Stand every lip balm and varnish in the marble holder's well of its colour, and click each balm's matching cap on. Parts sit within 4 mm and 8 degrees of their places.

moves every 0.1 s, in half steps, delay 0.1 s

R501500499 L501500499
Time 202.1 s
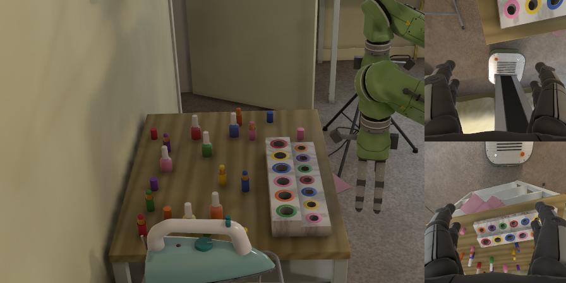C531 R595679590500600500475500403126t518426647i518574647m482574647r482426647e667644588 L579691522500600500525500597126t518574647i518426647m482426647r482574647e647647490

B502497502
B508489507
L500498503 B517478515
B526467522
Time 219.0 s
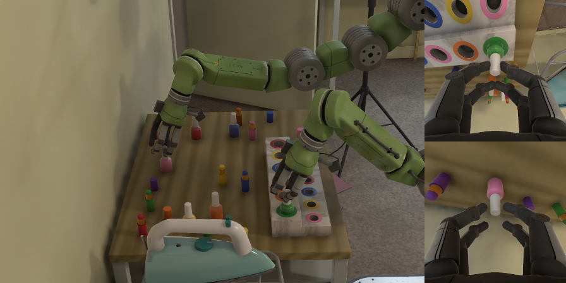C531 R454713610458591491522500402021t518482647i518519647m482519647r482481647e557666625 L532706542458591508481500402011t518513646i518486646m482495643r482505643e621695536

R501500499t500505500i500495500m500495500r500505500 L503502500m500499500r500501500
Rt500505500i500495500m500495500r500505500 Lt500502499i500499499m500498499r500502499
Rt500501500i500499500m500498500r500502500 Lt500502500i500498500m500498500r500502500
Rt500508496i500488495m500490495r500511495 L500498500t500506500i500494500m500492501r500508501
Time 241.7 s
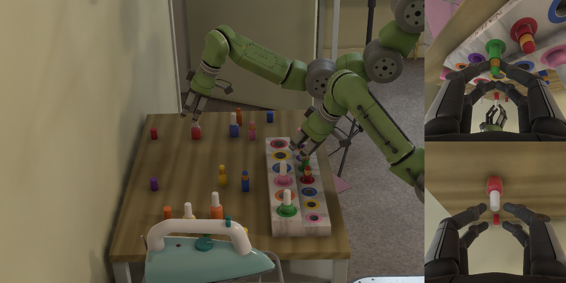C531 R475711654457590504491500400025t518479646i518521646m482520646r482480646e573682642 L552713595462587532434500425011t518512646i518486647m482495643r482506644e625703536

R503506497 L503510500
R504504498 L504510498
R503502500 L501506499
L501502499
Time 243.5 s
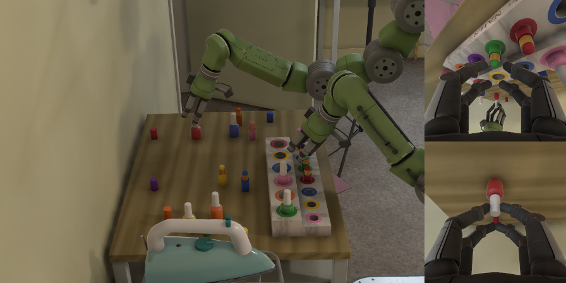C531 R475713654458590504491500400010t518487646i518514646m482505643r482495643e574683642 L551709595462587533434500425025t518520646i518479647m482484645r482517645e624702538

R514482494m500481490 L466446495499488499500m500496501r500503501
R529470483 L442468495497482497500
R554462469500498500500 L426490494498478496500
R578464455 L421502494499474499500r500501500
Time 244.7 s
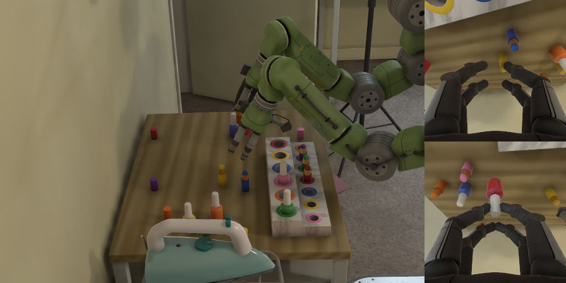C531 R518697629456590503493500400010t518487646i518514646m482505643r482495643e605691632 L506706590458590510477500403025t518520647i518480647m482480646r482520646e590692555

R590494448500498497500 L435514494500478500500
R582504453 L447518495500484500500
R557516468e552502503 L469520495500490500500
R531520482e536502506 L486520498
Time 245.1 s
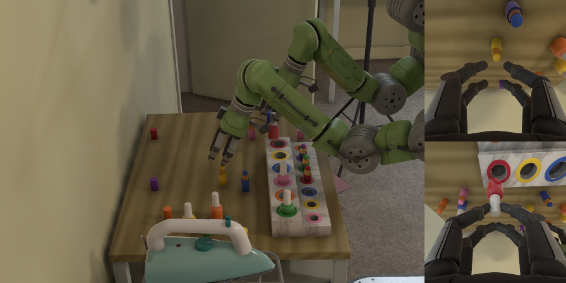C531 R534698620457590503494500400010t518487646i518514646m482505643r482495643e618692632 L495710589458591504489500401025t518520647i518480647m482480646r482520646e582689557

R514516491e516502504 L497512500501498501500
Re503504500
hold
hold
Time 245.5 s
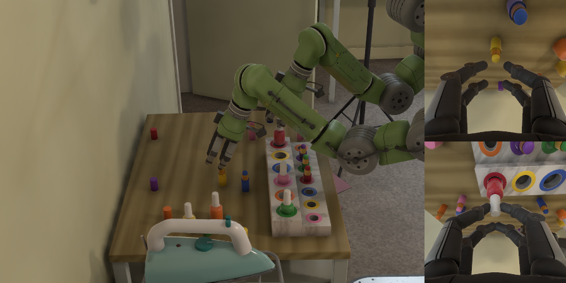C531 R536700619457590503494500400010t518487646i518514646m482505643r482495643e620692632 L494711589458591504490500401025t518520647i518480647m482480646r482520646e582690557

L503500500
R501500499 L503504500499500501500
R499500499 L503508500
R499504499 L501508499
R501508499 L501510499
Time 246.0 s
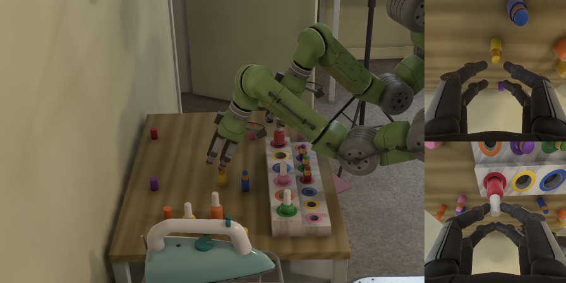C531 R535700619457590503494500400010t518487646i518514646m482505643r482495643e620693632 L494712589457590504490499401025t518520647i518480647m482480646r482520646e583691557

R503510500 L503510497
R501510499 L504508498
R501512499 L503508500e507496496
R503512500 L501508499e507496496
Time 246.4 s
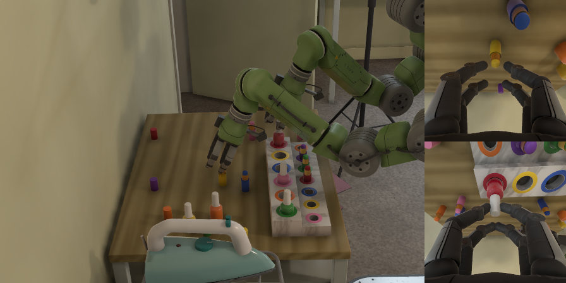C531 R535703619457590503494500400010t518487646i518514646m482505643r482495643e621694632 L494714589457590504490499401025t518520647i518480647m482480646r482520646e584691556

R503510500 L501508499e504500496
R501510499 L503510500e503504497
R501510499 L503508500e503504500
Re500504500 L501506499e500506500
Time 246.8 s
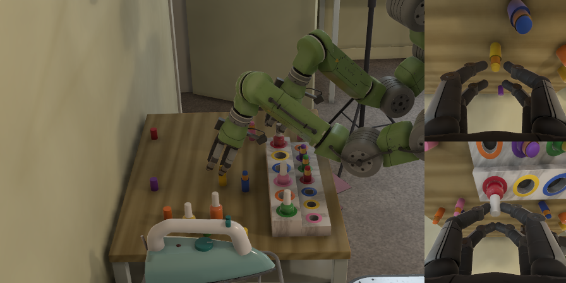C531 R535705619457590503494500400010t518487646i518514646m482505643r482495643e621696632 L494717589458590504490500401025t518520647i518480647m482480646r482520646e585691556

R503502500
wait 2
Rt500519491i500473486m500482490r500518490 Li500501500
R501500499t500509497i500486495m500491496r500509496 L501500499t500495500i500505500m500505500r500495500
Rt500499500i500499500m500500501r500501500 L500500500m500509500
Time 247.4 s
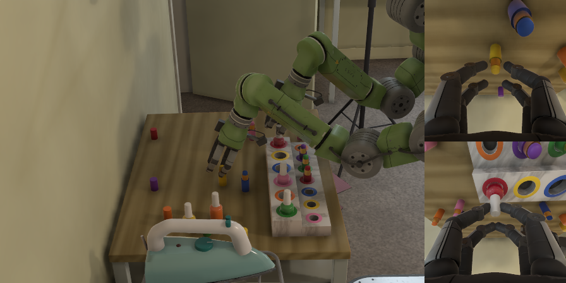C531 R535706619457590503494500400010t518487646i518514646m482505643r482495643e622696633 L494717589458590504490499401024t518520647i518480647m482480646r482520646e585692556

Ri500501500m500501500r500499500 L500500500t500495500i500505500m500504500
R501502499t500499500i500502500m500501500r500499500 Lt500495500i500505500m500504500r500495500
Rt500499499i500502499m500502499r500498499 Lt500495500i500505500m500503500r500495500
R503498500t500497500i500503500m500503500r500497500 Lt500499500i500502499m500501500r500499500
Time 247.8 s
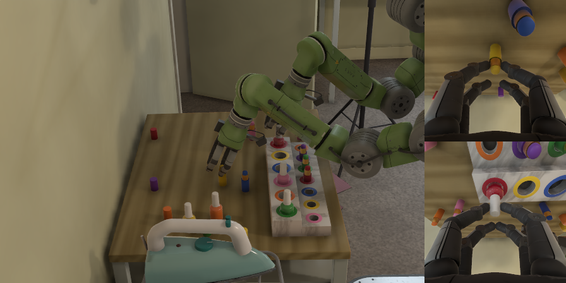C531 R535706619457590503494500400015t518485646i518516646m482507644r482493644e622696633 L494718589458590504490499401014t518515647i518485647m482486646r482514646e584692556

R503488500t500493500i500506500m500510501r500491501 Lt500493497i500512495m500509496r500491496
R501472499m500511502r500489502 Lt500487493i500521489m500517491r500483491
R500454500t500497500i500503500m500510502r500490502 Lt500483492i500524488m500521490r500480490
R499442504m500506502r500494502 L501494499t500483492i500525488m500516492r500484492
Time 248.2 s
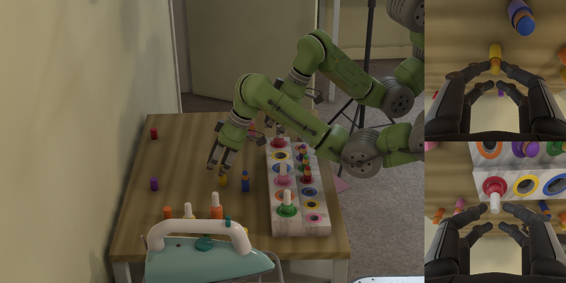C531 R535703619457590502494500400026t518479646i518521646m482516645r482484645e620693632 L494718589458590504490499401011t518513646i518487646m482495643r482506643e584692556

R491448524r500496501 L504474498t500483492
R480466545m500502501r500498501 L506446497m500515492r500484492
R471490558500498500500e480488509 L512418493501498501500
R467510562e483498512 L524406484500492500500e497474503
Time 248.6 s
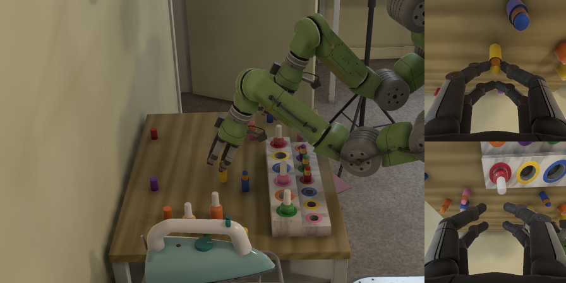C531 R532694625457590502494500400026t518479646i518521646m482521647r482479646e615688633 L495710589457590504490500400010t518513646i518487646m482495643r482506643e583688557

R468518563e482508513 L550422467500486500500e511482497
R470522565 L572450452499480499500
R468518563 L586472441499476499500
R469520562 L593490436500472497500
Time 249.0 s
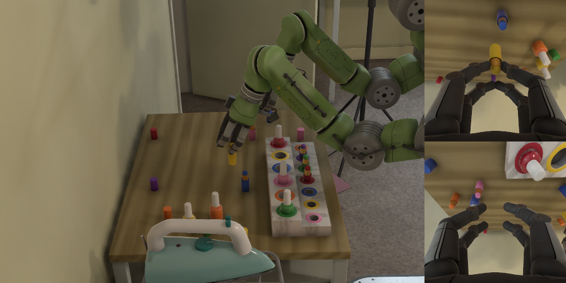C531 R525698639458591502495500400026t518479646i518521646m482521647r482479646e611689636 L505696581456590499501500400010t518513646i518487646m482495643r482506643e590687554

R468520563 L594498435500472497500
R468520563 L593500436499472499500
R468520563500498500500 L593502436499472499500
R468518563 L593504436499472499500
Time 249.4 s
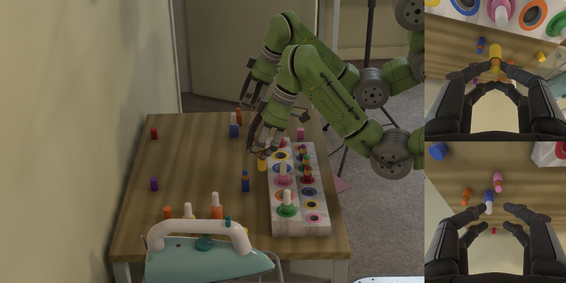C531 R518702652458591502496500400026t518479646i518521646m482521647r482479646e605690640 L525695568457590492520501402010t518513646i518487646m482495643r482506643e606689546

R468518563 L593508436499472499500
R471520560 L591516438499474499500
R476522549 L578538447500478497500
R483524536 L558558459500482497500
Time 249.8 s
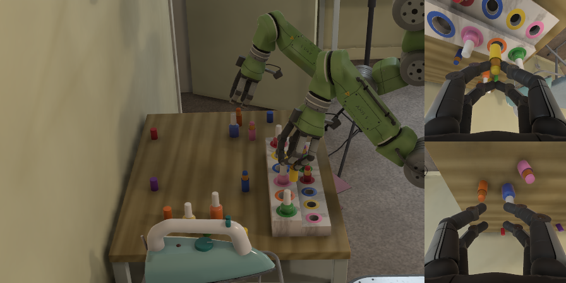C531 R511707666458591501496499400026t518479646i518521646m482521647r482479646e599690645 L543698555459590484538501407010t518513646i518487646m482495643r482506643e623692537

R489522520 L535560475
R496518507 L515548490
R501510501 L506526497499498499500
hold
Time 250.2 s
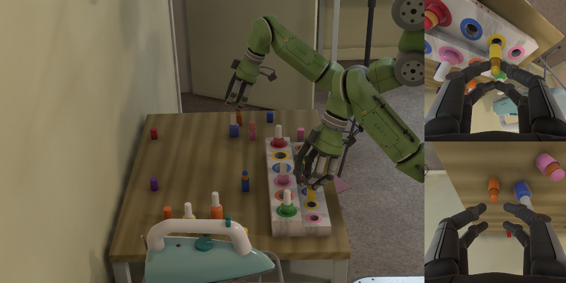C531 R509711670458591501496500400026t518479646i518521646m482521647r482479646e599691646 L549709551461590482543501410010t518513646i518487646m482495643r482506643e629699535

R501498499
hold
hold
hold
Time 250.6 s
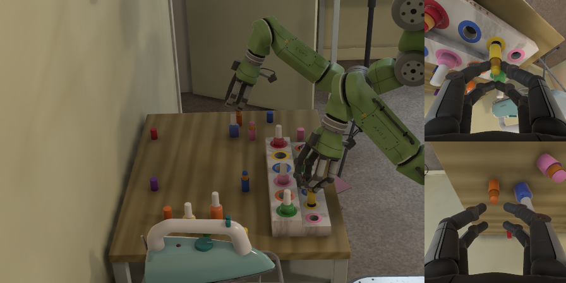C531 R509712669458591501496500400026t518479646i518521646m482521647r482479646e599692646 L549709551461590481544500410010t518513646i518487646m482495643r482506643e629699535

L501500499
R503498500
L503500500
Le521460489
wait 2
R501500499 L501500499
R501504501500500503500
R501508501 L501502496499500499500
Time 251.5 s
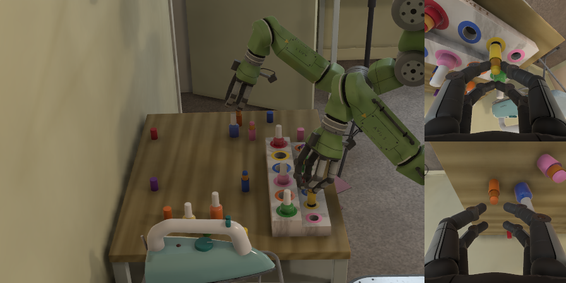C531 R509712670457590501496500400026t518479646i518521646m482521647r482479646e599692646 L549709551461590481544500410010t518513646i518487646m482495643r482506643e629699535

R504510501 L503506497
R503508500 L501510499500500500500e504502498
R501508499 L500512500e507502496
R501508499 L501512499
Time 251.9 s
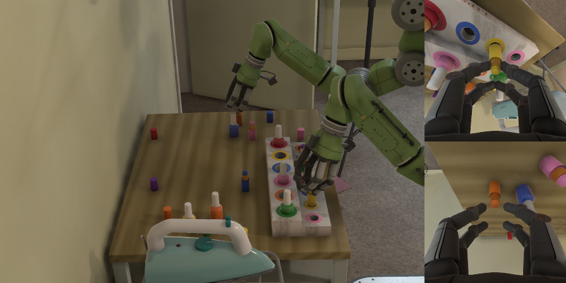C531 R509714670457590501496500400026t518479646i518521646m482521647r482479646e600693645 L549711550462590481544500410010t518513646i518487646m482495643r482506643e630699534

R501508499 L503510500
R503508500 L503510500
R503508500 L503512500
R503510500 L501512499
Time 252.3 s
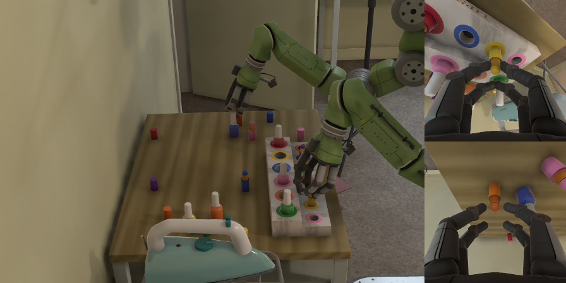C531 R509716670457590501496500400026t518479646i518521646m482521647r482479646e601694645 L549714550462590481544500410010t518513646i518487646m482495643r482506643e630700534

R501508499 L501508499t500482491i500523489
R501504499
hold
hold
R503500500t500502500i500498500m500497500r500503500 L501502499t500488495i500517493m500511495r500489495
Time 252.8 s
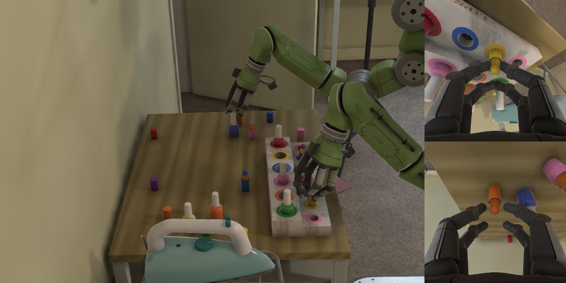C531 R509717670457590501496500400026t518479646i518521646m482521647r482479646e601694645 L549715550462590481544500410010t518513646i518487646m482495643r482506643e631701534

R503500500503500500500t500508500i500492500m500491500r500509500 Lt500496499i500505499m500503499r500497499
Rt500501500i500499500m500497499r500502499 L501502499t500501500i500499500m500499500r500501500
Rt500507498i500490497m500489496r500511496 Lt500501500i500499500m500499500r500501500
Rt500503500i500498500m500497500r500503500 Lt500502500i500499500m500498500r500502500
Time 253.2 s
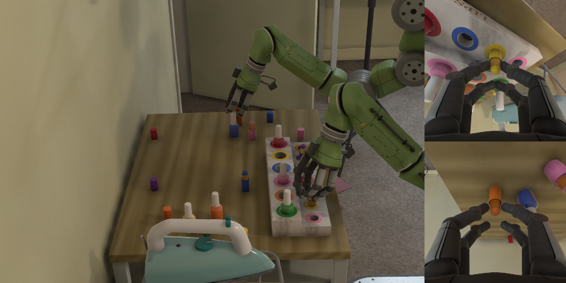C531 R509718670457590502496501400018t518483646i518517646m482516646r482484646e601694645 L549715550462590481544500410013t518514646i518485646m482494643r482507644e631701534

Ri500497501 L503498500t500502500i500498500m500498500r500502500
Rt500497501i500503501m500499502r500500502 L501484499t500506500i500494500m500492501r500508501
Rt500503499i500494498m500496498r500504498 L500466500t500506500i500494500m500489502r500510502
Rt500510495i500484493m500486493r500514493 L494442500500502500500t500504500i500496500m500489502r500510502
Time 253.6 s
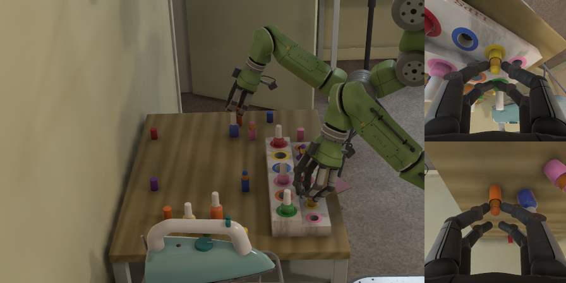C531 R509718670457590502496501400016t518484646i518516646m482512646r482487646e601694645 L549713550462590481544500410021t518519646i518482646m482489644r482512644e630700534

R503498497t500519492i500475488m500477488r500523488 L483426501500504500500m500492502
R511482488500498500500i500476489 L465426500500510500500r500504501
R522466477 L448440500500514500500
R540456455500496500500e505498494 L432464499501518501500e458456516
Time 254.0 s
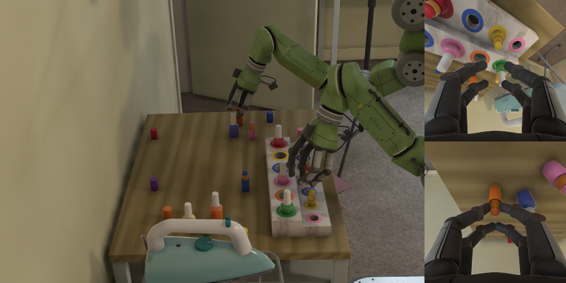C531 R510716669457590502497501400010t518487646i518513645m482505643r482494643e602694644 L544700551461591483539499408026t518521646i518479647m482480646r482520646e621690538

R556452435500494500500 L422488501501520501500m500499500
R565452424500494500500 L417502501500522503500
R570456420499494499500 L417508501500522503500r500501500
R567458420499492499500 L417512501500524503500
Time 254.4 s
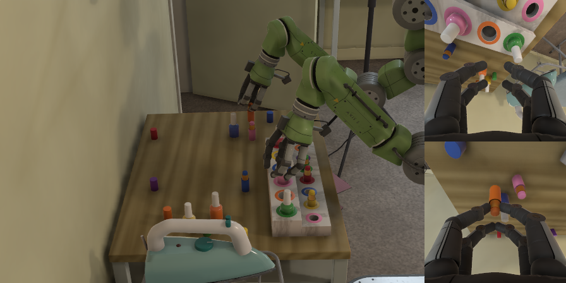C531 R521706655456590501500501400010t518487646i518513645m482505643r482494643e611695639 L527697551459591488526499403026t518521646i518479647m482479646r482521646e610687541

R567460420499492499500 L417514501501524501500
R570468420499492499500 L418514503501522501500
R572478417499492499500 L418514503500522503500
R574494416499492499500 L418516503500522503500
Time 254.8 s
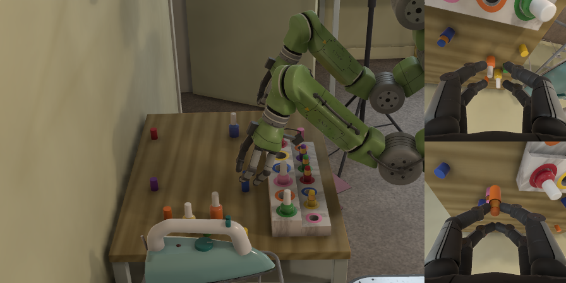C531 R535699639456590498506501400010t518487646i518513645m482505643r482494643e622693635 L509700552459591495510499400026t518521646i518479647m482479646r482521646e596687542

R572508417499494499500 L418516503501522501500
R563530427499494499500e569508505 L429520502501520501500
R550548440499494499500e564512513 L442522503502516504500e474500498
R533550462 L465522503502510504500
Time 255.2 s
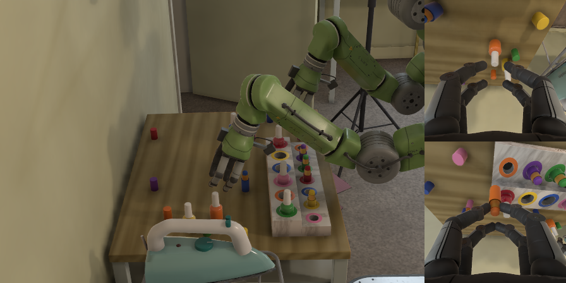C531 R549702623457590496510501400010t518487646i518513645m482505643r482494643e636695636 L493704552459591502495499400026t518521646i518479647m482479646r482521646e585685542

R519540482 L482518502
R508522494500498500500 L493512502
hold
hold
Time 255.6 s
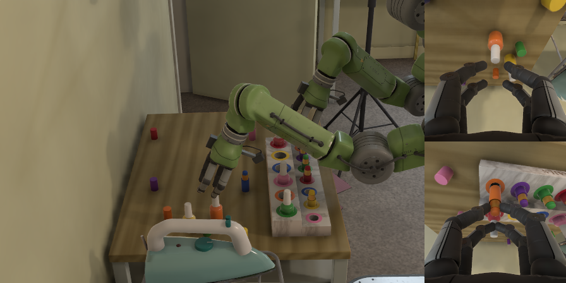C531 R552709619457590496511501401010t518487646i518513645m482505643r482494643e640698637 L489707552458591503492500400026t518521646i518479647m482479646r482521646e584686541

hold
L503498500500502500500
hold
R501500501 L503498500500500500500
hold
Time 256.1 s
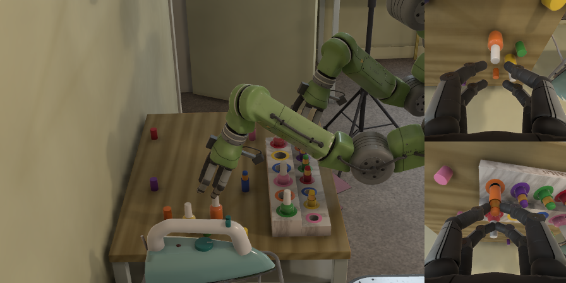C531 R552709619457590496511501401010t518487646i518513645m482505643r482494643e640698637 L489707552458590504491500400026t518521646i518479647m482479646r482521646e584686541

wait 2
L501502501
R501500499499500499500 L501506501
R501502499 L500508500
R500506500 L500508500
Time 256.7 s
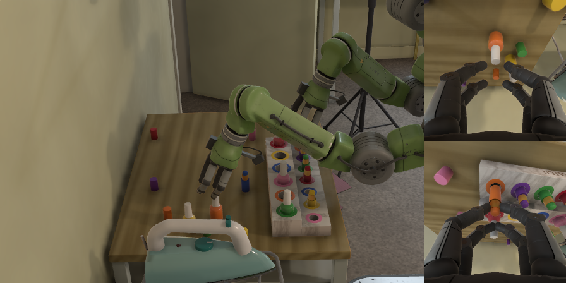C531 R552709619458590495511500401010t518487646i518513645m482505643r482494643e639698637 L489708552458591504491500400026t518521646i518479647m482479646r482521646e584686541

R501510501 L503508500
R503512500 L503508500
R503510500 L503508500
R501510499 L503508500
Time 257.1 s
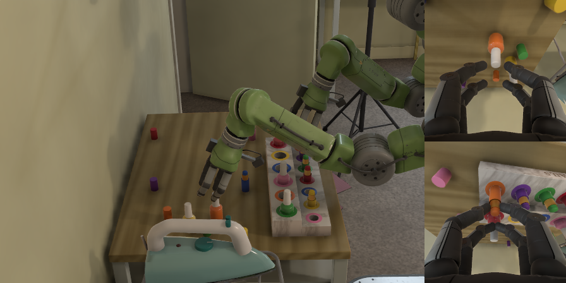C531 R552712619458590495511500401010t518487646i518513645m482505643r482494643e640699637 L489710552458591504491500400026t518521646i518479647m482479646r482521646e585687541

R503510500 L501508499
R503510500 L501508499
R503510500 L501508499
R501510499 L503508500
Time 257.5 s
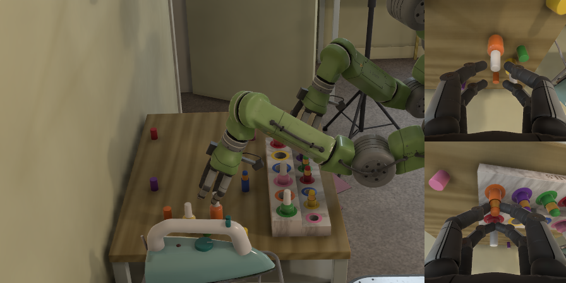C531 R552714619458590495511500401010t518487646i518513645m482505643r482494643e641700638 L489712552458590504491500400026t518521646i518479647m482479646r482521646e585688541

hold
hold
hold
R501500501t500511496i500484493m500489495r500511495 L501500501t500496500i500504500m500503500r500497500
R501502501t500503499i500496499m500497499r500503499 Lt500491500i500509500m500509500r500491500
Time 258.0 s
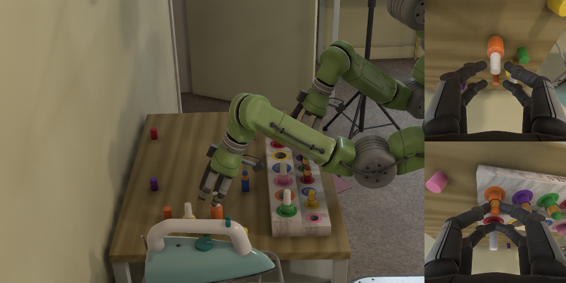C531 R552715619458590495512500401010t518487646i518513645m482505643r482494643e642700638 L489713552458590504491500400026t518521646i518479647m482479646r482521646e586688541

Rt500499500i500501500m500501500r500499500 Lt500498499i500504499m500503499r500497499
Rt500499500i500501500m500501500r500499500 Lt500492497i500513496m500513496r500487496
Rt500498500i500501500m500502500r500498500 Lt500485493i500522489m500522490r500478490
R501498499t500498500i500502500m500502500r500498500 Lt500480491i500528486m500527487r500473487
